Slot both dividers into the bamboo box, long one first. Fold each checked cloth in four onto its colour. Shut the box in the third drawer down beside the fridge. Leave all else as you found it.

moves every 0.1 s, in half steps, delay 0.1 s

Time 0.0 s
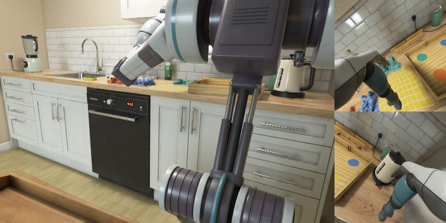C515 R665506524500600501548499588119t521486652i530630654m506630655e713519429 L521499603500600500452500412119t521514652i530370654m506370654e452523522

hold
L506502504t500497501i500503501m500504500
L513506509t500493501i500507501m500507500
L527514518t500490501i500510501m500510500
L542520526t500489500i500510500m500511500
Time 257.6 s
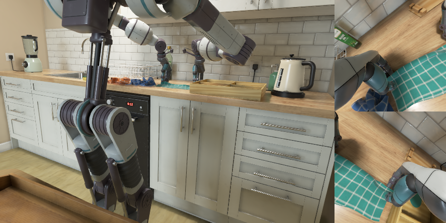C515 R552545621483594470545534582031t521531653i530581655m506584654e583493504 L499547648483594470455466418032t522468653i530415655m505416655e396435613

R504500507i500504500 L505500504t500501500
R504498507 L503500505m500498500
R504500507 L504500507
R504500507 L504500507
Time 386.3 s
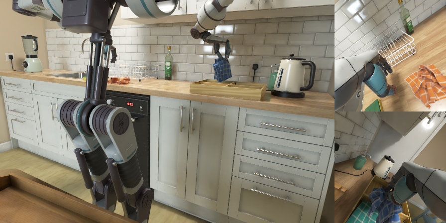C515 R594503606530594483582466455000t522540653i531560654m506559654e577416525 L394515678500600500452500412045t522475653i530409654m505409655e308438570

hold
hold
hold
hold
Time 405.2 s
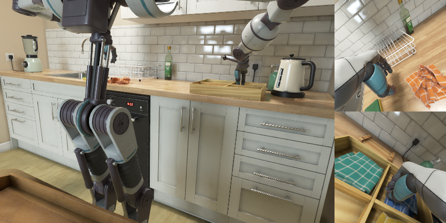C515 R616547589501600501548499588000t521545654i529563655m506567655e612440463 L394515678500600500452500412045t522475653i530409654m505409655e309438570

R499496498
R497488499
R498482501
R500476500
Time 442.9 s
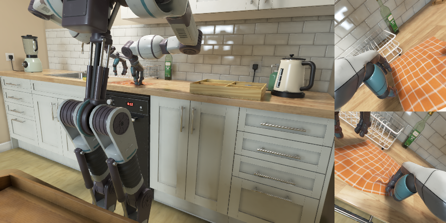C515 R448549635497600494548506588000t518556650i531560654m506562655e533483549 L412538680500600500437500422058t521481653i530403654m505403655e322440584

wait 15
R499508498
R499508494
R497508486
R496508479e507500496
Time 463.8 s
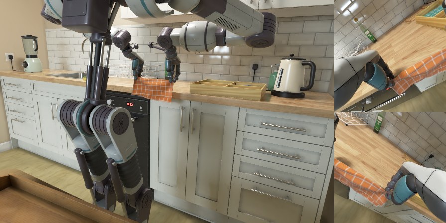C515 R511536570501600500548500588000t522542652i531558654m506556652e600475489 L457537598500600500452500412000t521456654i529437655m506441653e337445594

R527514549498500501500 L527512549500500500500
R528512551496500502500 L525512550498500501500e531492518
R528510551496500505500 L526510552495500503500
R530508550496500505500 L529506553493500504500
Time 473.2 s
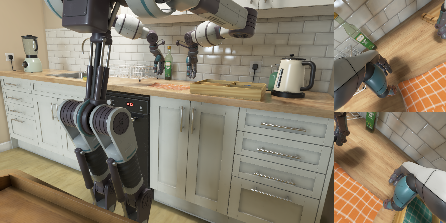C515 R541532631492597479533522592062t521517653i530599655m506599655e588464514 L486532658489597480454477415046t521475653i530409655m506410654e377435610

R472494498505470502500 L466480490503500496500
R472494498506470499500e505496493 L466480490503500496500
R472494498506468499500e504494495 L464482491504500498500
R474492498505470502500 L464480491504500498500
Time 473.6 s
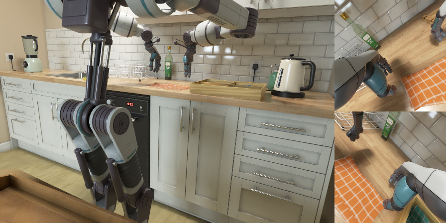C515 R535531631497598482511518598062t521517653i530599655m506599655e589464513 L479527656491598483453480414046t521475653i530409655m506410654e367433608

R473494496505470502500 L466480490504500498500e461488486
R474496498507470501500 L466480490504500498500e461486484
R474498498507470501500 L466480490504500498500
R474502498505470502500 L465484489504500498500
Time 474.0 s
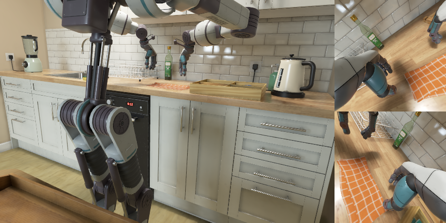C515 R530529631501599487488513598062t521517653i530599655m506599655e589464512 L471523655492599486453484413046t521475653i530409655m506410654e358431604

R472504498504470503500 L464486487504500498500
R473506500504470503500 L466486486504500498500
R473510500505470502500 L466486486504500498500
R475512499505470502500 L468486485504500498500
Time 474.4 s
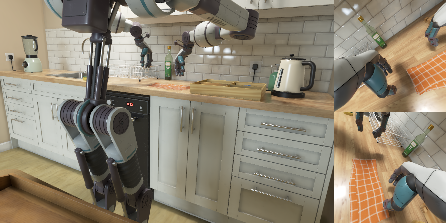C515 R524530631503600491466510593062t521517653i530599655m506599655e589466512 L464519652494599489453488413046t521475653i530409655m506410654e349431600

R475514499504470503500 L467488483504500498500
R473516500502470504500e491512509 L467488483504500498500
R473520500502468504500e489512510 L467490483503500496500
R473518500505468504500 L467490483503502496500
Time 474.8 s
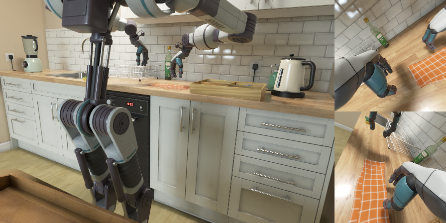C515 R518534631503600495442506581062t521517653i530599655m506599655e587470514 L455516648496600493452492412046t521475653i530409655m506410654e337432594

R473518500505470504500 L466490482504500498500
R473520500502470504500 L468492481504500498500
R475522499502470504500 L468492481505500497500e461502473
R473520500504470503500 L469490482505500497500
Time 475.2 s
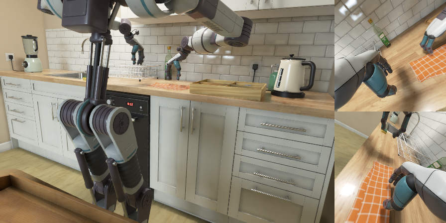C515 R512538631501600497427503568062t521517653i530599655m506599655e584473516 L449514645498600496452496412046t521475653i530409655m506410654e331433590

R475520499504470503500 L469490482504500498500
R476516501502472504500 L469492484504500498500
R485514501501480502500 L476494488
R489510501501488502500 L487498491
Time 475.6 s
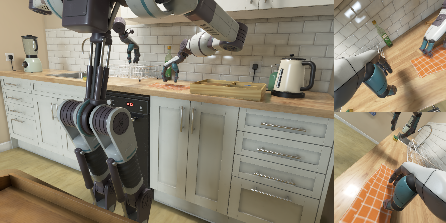C515 R507542631500600500413500550062t521517653i530599655m506599655e579479519 L442512641500600500452500412046t521475653i530409655m506410654e321435582

R496504500 L495498496500500500500
L500500500
hold
hold
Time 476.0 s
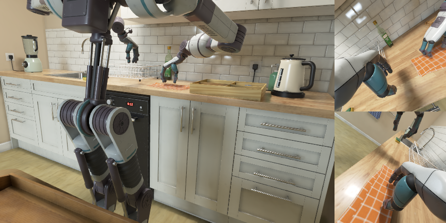C515 R506543631499600500412499548062t521517653i530599655m506599655e578480519 L441512641500600500452500412046t521475653i530409655m506410654e320435582

hold
hold
R500502500 L500502500
R501502502
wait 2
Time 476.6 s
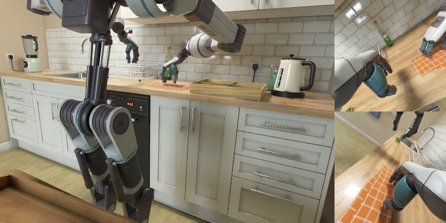C515 R506543631499600500412499548062t521517653i530599655m506599655e578480520 L441512641500600500452500412046t521475653i530409655m506410654e320435582

hold
R500504500e499494503
R498510501
R498516501
R498526501
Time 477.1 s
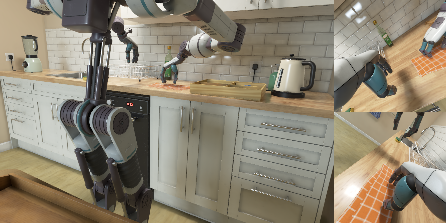C515 R506545631499600500412499548062t521517653i530599655m506599655e578480520 L441512641500600500452500412046t521475653i530409655m506410654e320435582

R499526503
R499522503
R498518501
R498512501
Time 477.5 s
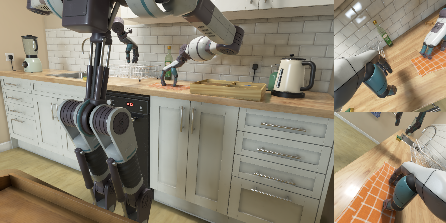C515 R506549632499600501412499548062t521517653i530599655m506599655e576483520 L441512641500600500452500412046t521475653i530409655m506410654e320435582

R500512500
L501502502
hold
hold
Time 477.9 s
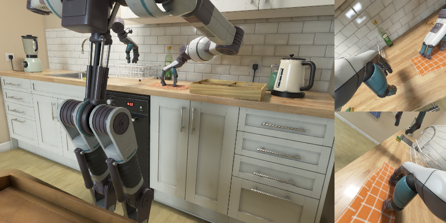C515 R506549632498600501412498548062t521516653i530598654m506599655e576483520 L441512641500600500452500412046t521475653i530409655m506410654e321435582

Rt500503500i500499500m500498500
Rt500506500i500495500m500495500
Rm500495500
Rm500495500
Rt500504500i500495500m500495500
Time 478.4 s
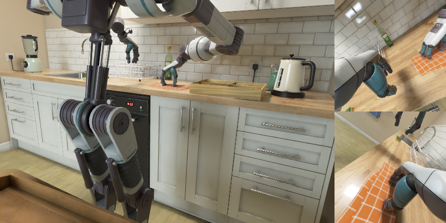C515 R505549632499600501412498548055t521519653i530596654m506594655e576483520 L441512641500600500452500412046t521475653i530409655m506410654e321435582

Rt500504500m500495500
Rt500504500i500495500m500495500
Rt500504500i500495500m500495500
Rt501504500m500495500
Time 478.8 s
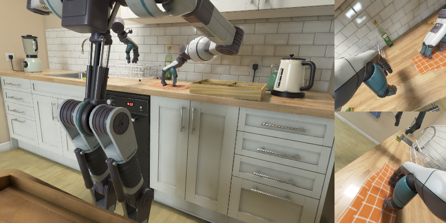C515 R505549632499600501412498548049t521522653i529593654m506590655e576483520 L441512641500600500452500412046t521475653i530409655m506410654e321435582

Rt501504500i500495500m500495500
Rt500504500m500495500
Rt500505500i500496500m500495500
Ri500496500m500495500
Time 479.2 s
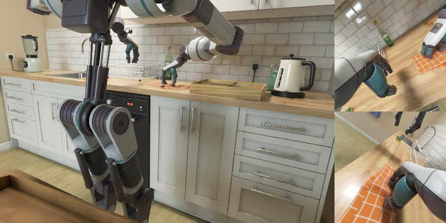C515 R505549632499600501412498548040t521525653i529588654m506583655e576483520 L441512641500600500452500412046t521475653i530409655m506410654e321435582

Rt500505500i500496500m500495500
Rt500505500i501496500m500494500
Rt500505500i501496500m500494500
Rt500505500i500496500m500494500
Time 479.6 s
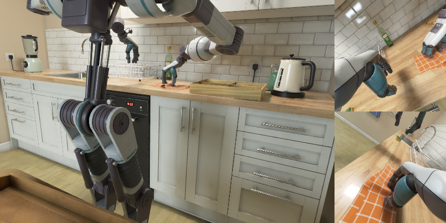C515 R506549632499600501412499548032t521529653i529584654m506578655e576483520 L441512641500600500452500412046t521475653i530409655m506410654e321435582

Rt500505500i500497501m500494500
Rt500506500i500497501m500494500
Rt500506500i500496500m500494500
Rt500506500i500494500m500494500
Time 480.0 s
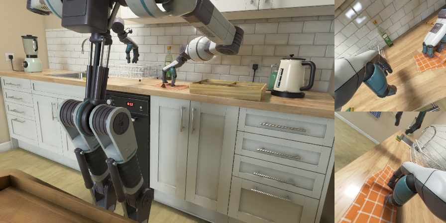C515 R505549632499600501412499548021t521533653i530579655m506571655e576483520 L441512641500600500452500412046t521475653i530409655m506410654e321435582

Rt500506500i500494500m500494499
Rt500506500i500495500m500494499
Rt500507500i500495500m500495500
Rt500507500i500495500m500496500
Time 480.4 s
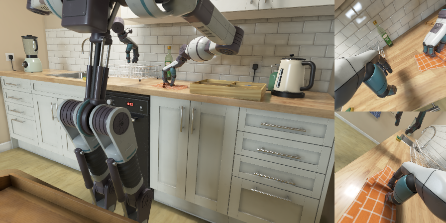C515 R506549632499600501412499548009t521539654i530572655m506564655e576483520 L441512641500600500452500412046t521475653i530409655m506410654e321435582

Rt500508499i500495500
Rt500503499i500494500
Ri500493500
Rt501510498i500495498m500497498
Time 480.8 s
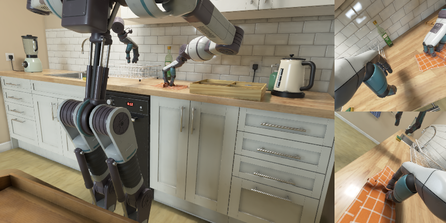C515 R506549632499600501412499548003t521542654i530568655m506562655e576483520 L441512641500600500452500412046t521475653i530409655m506410654e321435582

Rt502521494i500490495m501494497
Rt504530489i499485492m501491495
Rt504532488i499482492m501489495
Rm501489494
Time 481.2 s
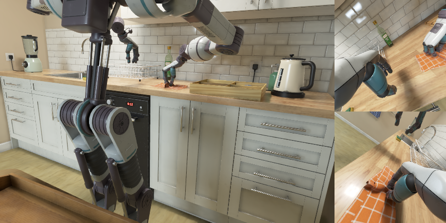C515 R506549632499600501412499548000t521545654i530566655m505561655e576483520 L441512641500600500452500412046t521475653i530409655m506410654e321435582

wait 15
R499508498
R501504497
R501492497
R501480497
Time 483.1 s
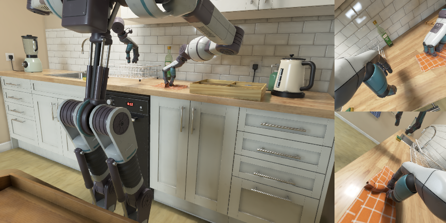C515 R506549632499600501412499548000t521545654i530566655m506562655e577483520 L441512641500600500452500412046t521475653i530409655m506410654e320435582

R501470497
R501466497e509478500
R501468497
R501468497
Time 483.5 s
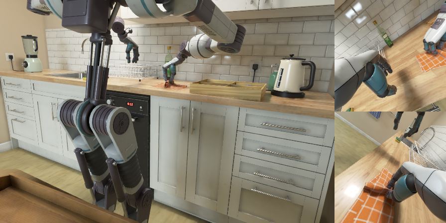C515 R506542631499600501412499548000t521545654i530565655m506562655e579478520 L441512641500600500452500412046t521475653i530409655m506410654e320435582

R501472497
R500472500
R500480500
R499488498
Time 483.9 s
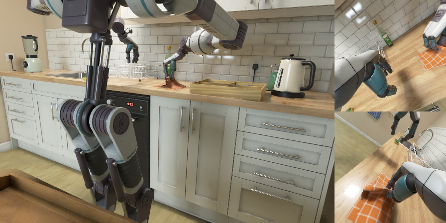C515 R506536631499600501412499548000t521545654i530565655m506562655e580476520 L441512641500600500452500412046t521475653i530409655m506410654e320435582

hold
hold
hold
hold
hold
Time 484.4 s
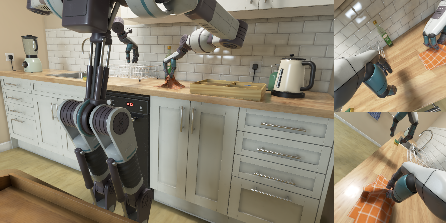C515 R506534631499600500412499548000t521545654i530565655m506562655e580476520 L441512641500600500452500412046t521475653i530409655m506410654e320435582

hold
R500504500
hold
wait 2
R501492497
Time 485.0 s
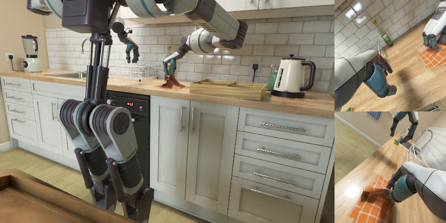C515 R506535631499600500412499548000t521545654i530565655m506562655e580476520 L441512641500600500452500412046t521475653i530409655m506410654e320435582

R502484495
R504470491
R506460486e516474492
R510450484
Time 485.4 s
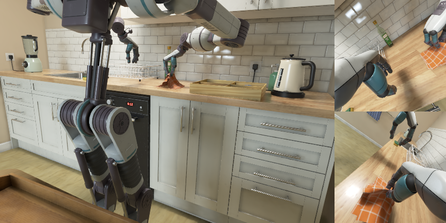C515 R507530629499600501412499548000t521545654i530565655m506562655e581474519 L441512641500600500452500412046t521475653i530409655m506410654e320435582

R511448481
R514458475
R519464470
R525474465
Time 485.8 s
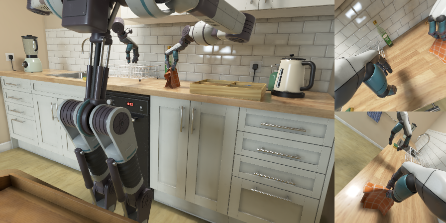C515 R510520624499600501412499548000t521545654i530565655m506562655e586469515 L441512641500600500452500412046t521475653i530409655m506410654e321435582

R531484459
R533490454e532490457
R534490453e533488454
R534490453
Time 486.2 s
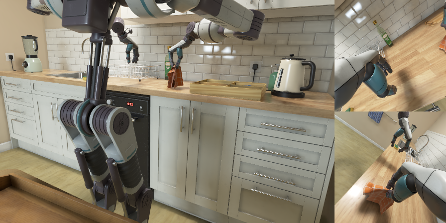C515 R516516615500600501412499548000t521545654i530565655m506562655e592467507 L441512641500600500452500412046t521475653i530409655m506410654e320435582

R533492454
R532490457
R529490460
R521494471
